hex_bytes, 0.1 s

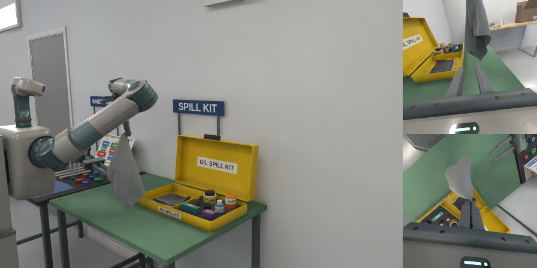R -379 265 1691, 8 93 35, -7 -34 94, 3. L -559 528 1886, 72 24 -65, -67 0 -74, 31. Base. Camera 697, 0 16 99, 100 1 0

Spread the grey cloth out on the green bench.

84183B817805809818FB37F6802804802820802C10800800800
